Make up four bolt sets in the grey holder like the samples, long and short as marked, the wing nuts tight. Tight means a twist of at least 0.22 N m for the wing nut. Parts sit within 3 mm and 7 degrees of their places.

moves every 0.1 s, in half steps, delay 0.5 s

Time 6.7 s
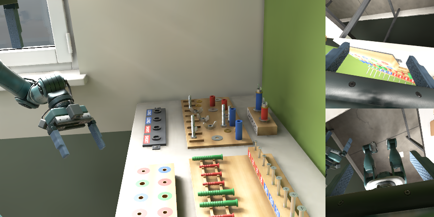C521 R424529408500600501482501402110e405509344 L443605458539574445561524575110e382590547

L484434554524478522500e549428511
L478434552520474519500e534418520
L476436552519472517500e521420523
L472436551519470517500e516420520
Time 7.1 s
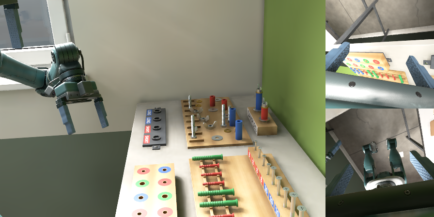C521 R424529408500600501482501402110e405509344 L444592468524588460554523581110e398580546

L468438550517468516500e505422522
L466440548513466515500e495430521
L465442545511466513500e489438520
L468446542509470512500e481432520
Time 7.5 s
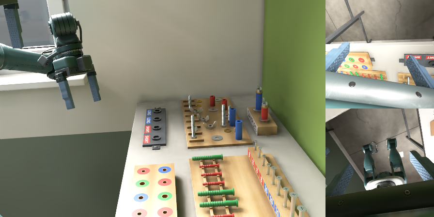C521 R424529408500600501482501402110e405508344 L440578479516596478535515593110e406564550

Re500500500 L469452536509472512500e472430522
Re500500500 L472456533508472510500e469434520
L473460529506476508500e465442517
L476466525505480507500e468454513
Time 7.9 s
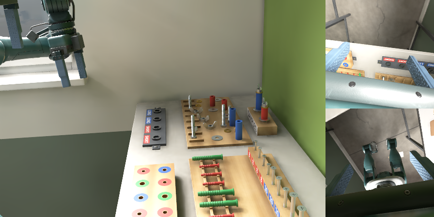C521 R424529408500600501482501402110e405508344 L433564490509599491509508599110e406549554

L483474519503484505500e478468507
L491484510502490502500e487480503
Le491490504
hold
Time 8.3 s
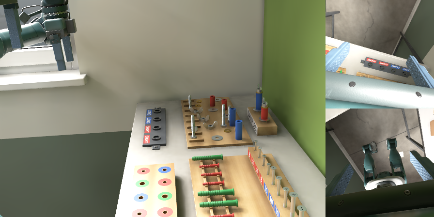C521 R424529408500600501482501402110e405509344 L426555497502600499489502599110e399535559

L500500500
hold
B503501500
B511503500
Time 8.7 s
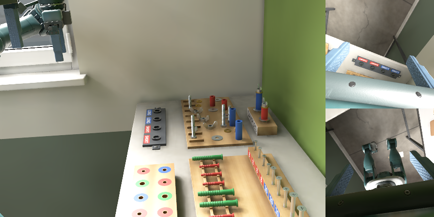C521 R424529408500600501482501402110e405508344 L424551499500600500481500598110e395530560

B524506500
B537509500
B547512500
B555514499
B560515499
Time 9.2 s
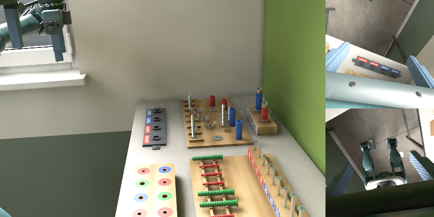C521 R424529408501600501482501402110e406508344 L425551500500600500481500598110e397530560

B562516500
B561516500
B558515500
B552513499
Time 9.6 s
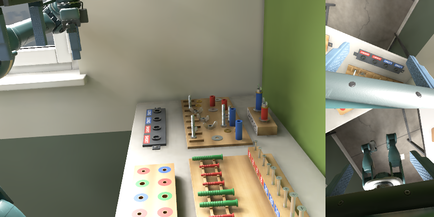C521 R442529409501600501482501402110e426508345 L442551501500600500481500598110e416530561

B543511500
B533508500
B521505500
hold
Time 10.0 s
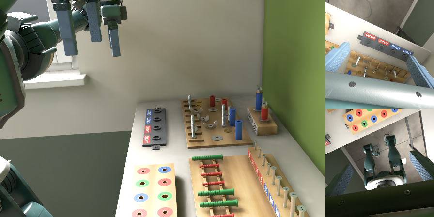C521 R469529411500600501482501402110e453508347 L469551502500600500481500598110e444530563

hold
hold
hold
hold
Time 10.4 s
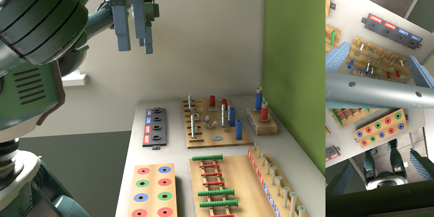C521 R487529412500600501482501402110e468508348 L488551504500600500481500598110e459530564

hold
hold
L500510500500500500460
L504520499500500500460
